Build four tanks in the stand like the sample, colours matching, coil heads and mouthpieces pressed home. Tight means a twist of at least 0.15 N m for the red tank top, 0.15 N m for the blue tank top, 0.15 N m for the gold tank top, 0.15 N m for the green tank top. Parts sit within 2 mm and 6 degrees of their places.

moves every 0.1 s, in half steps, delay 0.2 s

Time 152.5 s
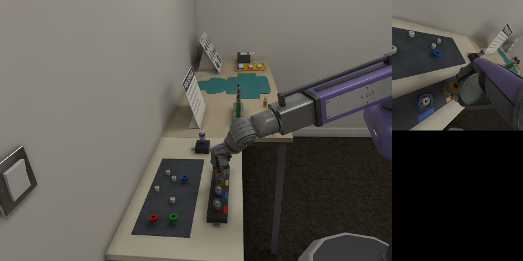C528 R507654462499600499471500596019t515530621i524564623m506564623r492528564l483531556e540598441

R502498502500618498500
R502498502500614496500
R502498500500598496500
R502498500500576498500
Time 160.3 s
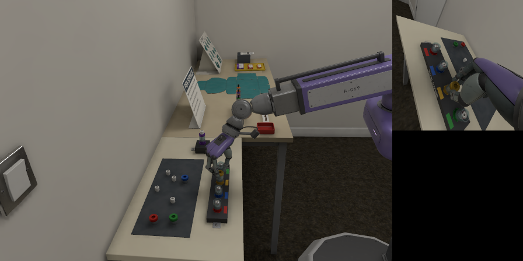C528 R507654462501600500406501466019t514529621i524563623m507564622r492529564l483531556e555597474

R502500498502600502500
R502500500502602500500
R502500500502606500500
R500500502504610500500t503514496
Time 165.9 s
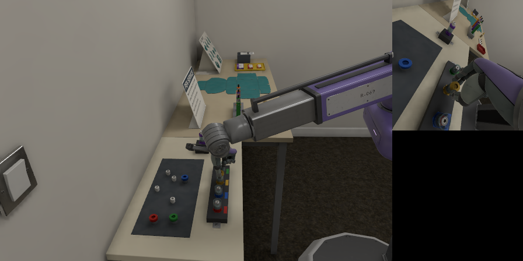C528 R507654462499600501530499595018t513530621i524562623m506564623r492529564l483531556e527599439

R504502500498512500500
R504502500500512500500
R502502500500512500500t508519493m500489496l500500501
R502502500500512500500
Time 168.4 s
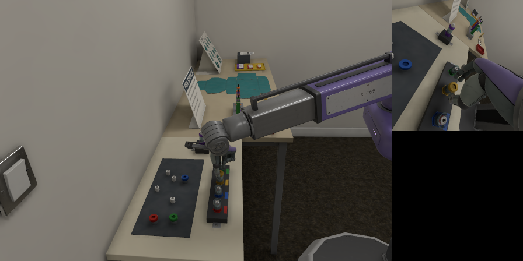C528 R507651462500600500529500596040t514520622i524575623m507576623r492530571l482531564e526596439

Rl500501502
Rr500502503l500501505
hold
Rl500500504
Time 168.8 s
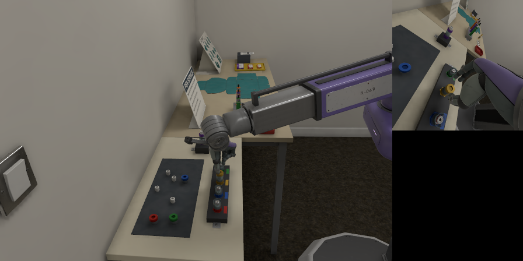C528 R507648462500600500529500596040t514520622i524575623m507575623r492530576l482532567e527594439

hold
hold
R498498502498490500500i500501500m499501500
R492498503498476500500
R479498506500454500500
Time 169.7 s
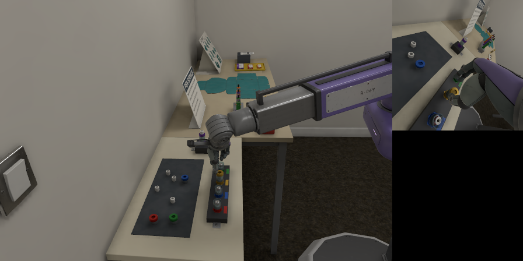C528 R500648463501600499486501599041t515520622i524576623m506576623r492532578l482532570e532593442

R446496516500382502500
R446496516500382504500
R446498514500384504500
R448502516498388504500
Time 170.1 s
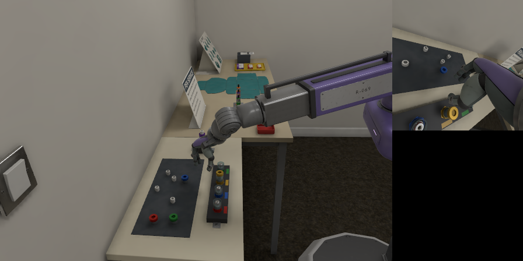C528 R491648465502600500426501568041t515520622i524576623m506576623r492532578l482532570e538593451

R450506517498392504500
R454522517498402504500
R458540513498414504500
R469544511498436502500
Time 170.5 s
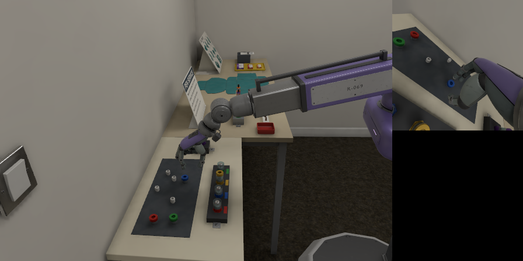C528 R481650468501600500400501499041t515520622i524576623m506576623r492532578l482532570e534594469

R479536508498456502500
R491520505498476502500
hold
hold
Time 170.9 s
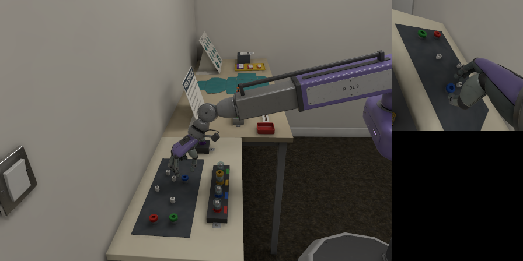C528 R475658470500600500409500459041t515520622i524576623m506576623r492532578l482532570e523602482

hold
hold
R500506500t500503500i500498500m500498500
R500514500t500505500i500496500m500495500
R502518500i500495500
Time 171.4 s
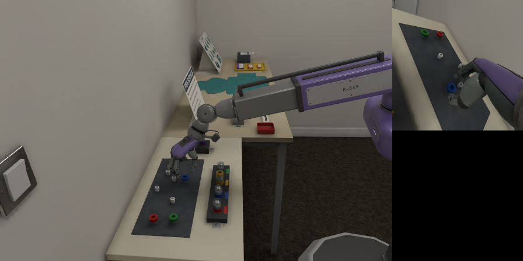C528 R475658470500600500409500458041t515520622i524576623m506576623r492532578l482532570e523602483

R502516502t500504500i500496500m500495500
R502512502t500504500i500496500m500495500
R502508502i500496500m500495500
Rt500504500i500496500m500495500
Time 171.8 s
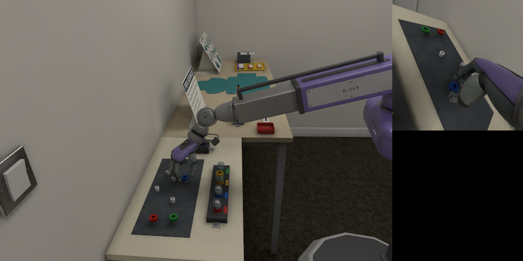C528 R475662470500600500409500458028t515526622i524570623m506569623r492532578l482532570e523606483

Rt500504500i500496500m500495500
Rt500504500i500496500m500495500
Rt500499500i500495500m501500500
R502498500t501505499i499499500m500498499
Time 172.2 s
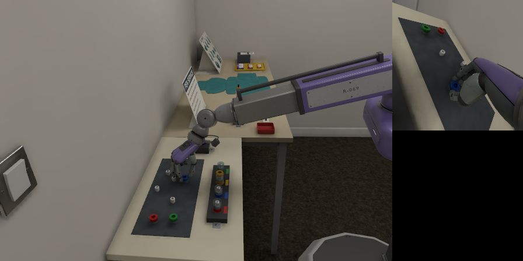C528 R475663470500600500409500458022t515528622i524566623m506565623r492532578l482532570e523606482

Rt501511496i499497499m500496498r500499497l501500497
Rt502516495i499496499m500493498r500499496l502499496
Rt501511497m500495498r500499496
Rt501510497i499494499m500493498r500499496l502499496
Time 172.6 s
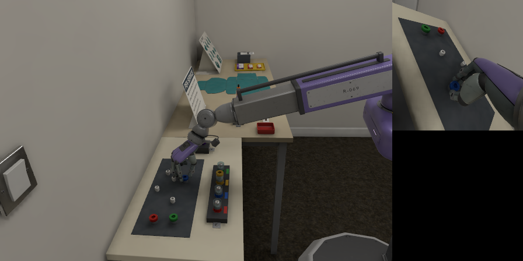C528 R475663470500600500409500458020t515530622i524565623m506565623r492531576l482532568e523606482

R502492500500498500500r500499496l501499496
R504484500500496500500r500499496l501499496
R511466495500486500500r500499496l501499496
R517446488500470500500r500499496l501500497
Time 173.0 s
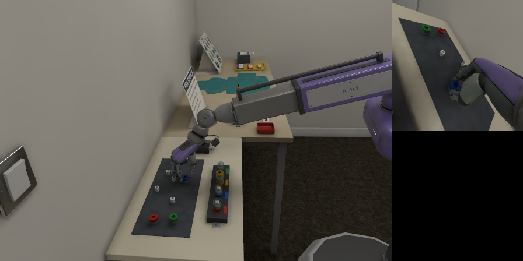C528 R475662470500600500410500457019t515530622i524565623m506564623r492530572l483530564e523606482

R529434477500446500500r500499496l501500497
R542438468500424500500t501511497r500499496
R551452461500406500500t501513496i499493498m499492497r499499496l500501498
R555470456498394500500t501514495r499500496
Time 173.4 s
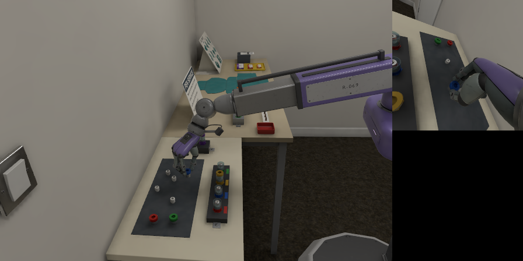C528 R480651465500600501428500431019t515530622i524565623m506564623r492529568l484530559e522596484

R557486454498388498500t501515495i499492498m500491496l500501499
R559494454498386498500t502515495r500500497
R560498452500384498500
R560498452500386498500r500500498
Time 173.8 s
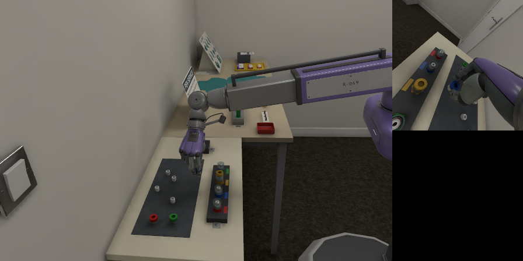C528 R489647457499600501483501401019t515530622i524564623m506564623r492529565l483531557e517593483

R555498456498394498500
R549498461498408498500
R537498472500430498500
R526498481500452498500
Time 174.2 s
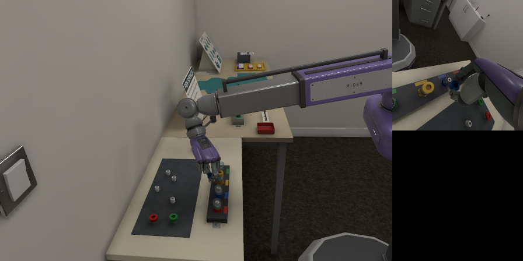C528 R501647447499600500560500420019t515530622i524564623m507564623r492529564l483531557e507593468

R515498490500474498500
R506498497500488498500
hold
hold
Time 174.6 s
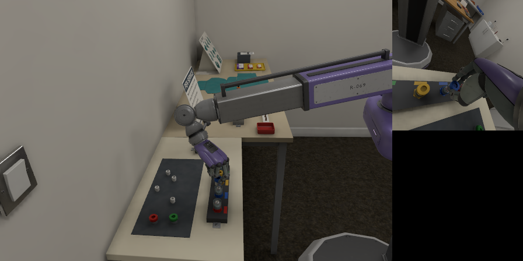C528 R504647444500600500577500436019t515530622i524564623m507564623r492529564l483531557e506593461

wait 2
R502500500
R502504500498500498500
R502508502496500498500
R500510502494500497500
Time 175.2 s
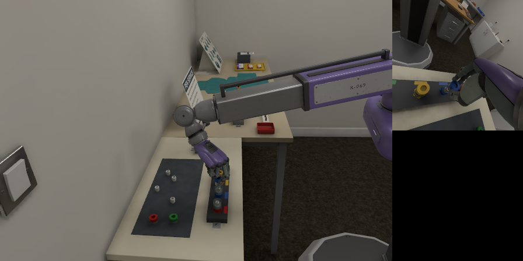C528 R504648444500600500577500436019t515530622i524564623m507564623r492529564l483531557e505594461

R500510502496500498500
R502510502
R504510502
R502510500
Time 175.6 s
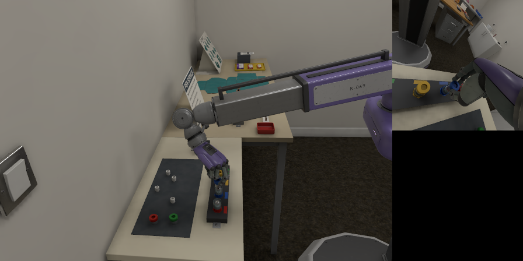C528 R504650444502600497577497436019t515530622i524564623m507564623r492529564l483531557e504597462

R502510500
R502510500
R502506502
R502502502
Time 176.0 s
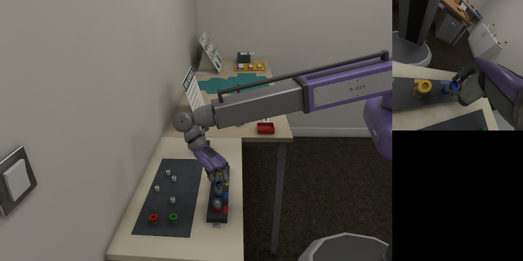C528 R504652444502600497577496436019t515530622i524564623m507564623r492529564l483531557e504599462

hold
hold
hold
R502500500504526502500
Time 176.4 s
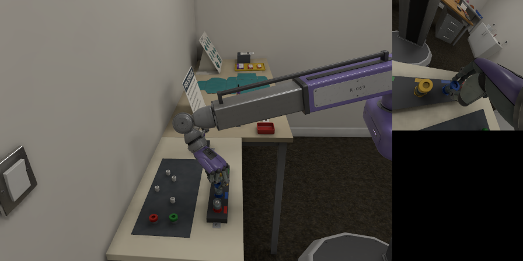C528 R504653444502600497577496436019t515530622i524564623m507564623r492529564l483531557e504599462

R504500500506554505500
R504500500506584505500
R502500500502604502500
R502500502500614500500
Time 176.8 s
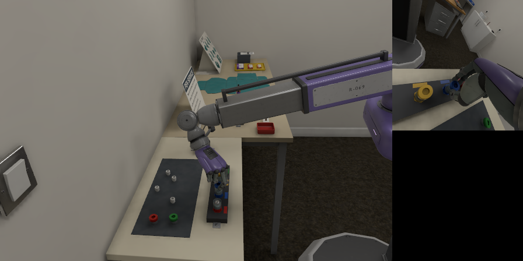C528 R504653444500600500560500420019t515530622i524564623m507564623r492529564l483531557e508599464

R502500504498618500500
R502500502500620502500
R502500502500620502500
R504500502500620502500
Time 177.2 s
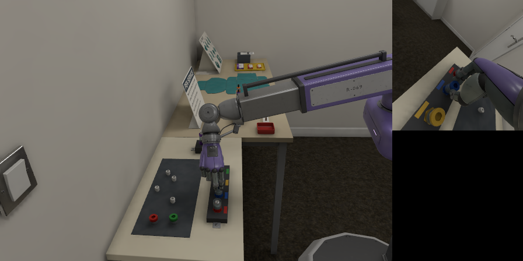C528 R504653444501600500478500403019t515530622i524564623m507563623r492529564l483531557e531598472

R504500502500618502500
R504500502502614502500
R502500502502608502500
R502500500502602502500
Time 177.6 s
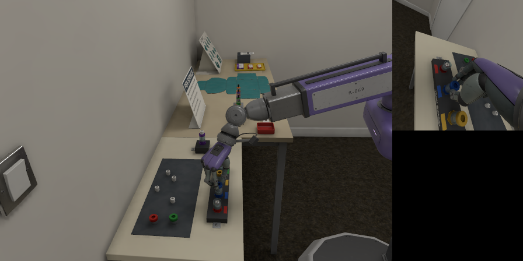C528 R504654445501600500420501441019t515530622i524564623m507564623r492529564l483531557e546597466

R504500500502600502500
R502500500502602502500
R502500500502608500500
R502500500502614500500t503515496i499493499m499491497
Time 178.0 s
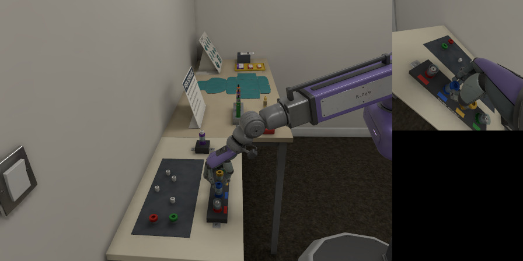C528 R505654445501600499401501515019t515530622i524564623m507564623r492529564l483531557e556597449

R502500500504618500500
R502500500504620500500
R500500500502622498500
R502500500500620498500
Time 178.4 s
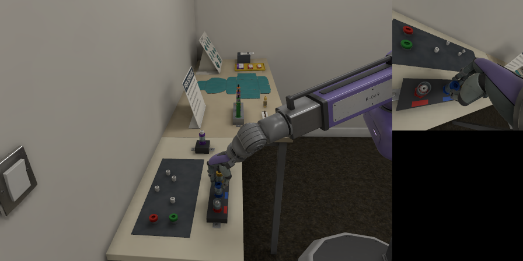C528 R505653444500600499432500574019t515530622i525564623m506564623r492529564l483531557e552597436

R502500500500620498500
R502500500502620496500
R500500500500620496500
R500500500500612496500
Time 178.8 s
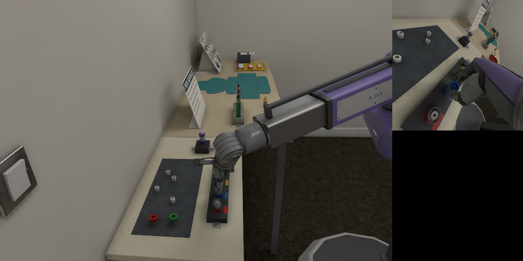C528 R505653444498600499507501600019t515529622i525564623m506563623r492529564l483531557e534598425

R500500500500594498500
R500500500500566498500
R502500500500536498500
hold
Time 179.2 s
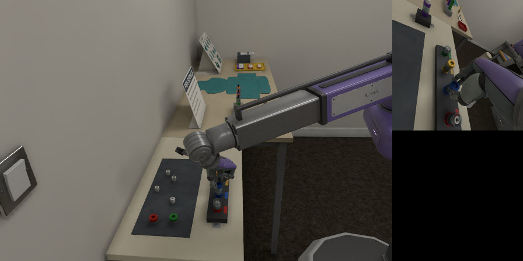C528 R505654444499600500573501569019t515529622i525563623m506563623r492529564l483531557e512599429

hold
Rt503514496i499495499m500494498
R502498500t501506498i499498499m500497499r500500499
Rt500499500i500501500m500501500r500500499
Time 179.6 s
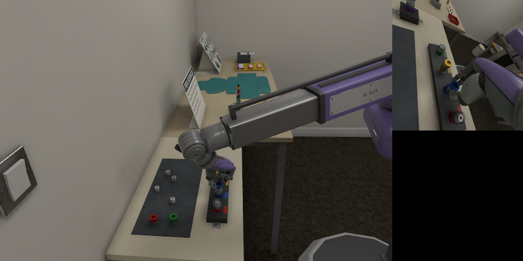C528 R505654444499600501577500564019t515529622i525563623m506563623r492529564l483531557e510599430

R502498502498496500500r499500500
R500496502498476500500t500499500r499500500
R500496502500450500500i500501500m500501500r500500499
R500496500500420500500t500498500i500502500m500502500r500500499
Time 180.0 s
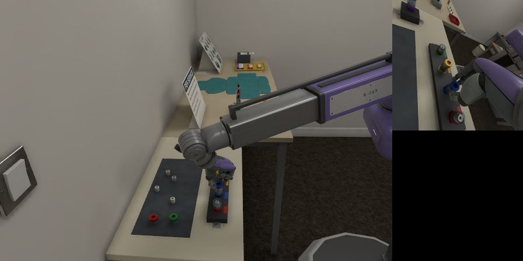C528 R504653444500600500573500568022t515527622i525565623m506565623r492529565l483531557e511598429

R502498500500398500500t500494500i500507500m500507500r500500502l500500502
R502496502500386500500t500495500i499506500r500501507l500500506
R504498502502384502500t500498500i499504500m500504500r500501505l500501510
R504498500502384502500i499500500r499503506l500501506
